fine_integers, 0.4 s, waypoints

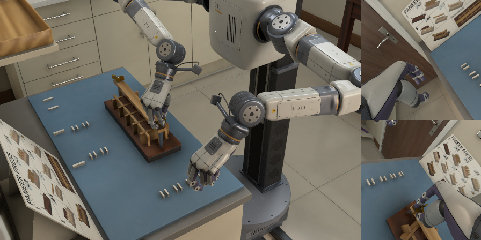R 478 143 944, 0 1 -100, 88 48 0, 11, tips 8 30 123, 22 48 125, 9 63 127, -10 41 57, -22 41 51. L 520 456 975, 0 0 -100, -100 1 0, 28, tips 15 -25 124, 24 -68 125, 6 -69 125, -10 -40 66, -21 -39 60. Base. Camera 951 1096 1758, -39 -69 -60, -86 52 -3
47786,14288,94405,-16030,-26942,-121,1065,759,2953,12302,2181,4763,12460,890,6271,12702,-1001,4070,5674,-2174,4147,5135,51957,45554,97452,-22138,22289,-69,2842,1496,-2505,12449,2422,-6833,12499,596,-6861,12527,-978,-4023,6574,-2110,-3937,5967,0,0,0

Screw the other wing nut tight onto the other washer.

48148,13730,94288,-12442,-28877,-32,3900,1309,2140,12364,2307,7568,12323,718,7178,12511,-997,3961,6311,-2079,3916,5676,52024,45431,97456,-22120,22307,-28,2832,1488,-2515,12449,2425,-6834,12496,593,-6809,12460,-985,-3983,6520,-2097,-3870,5880,4,4,0
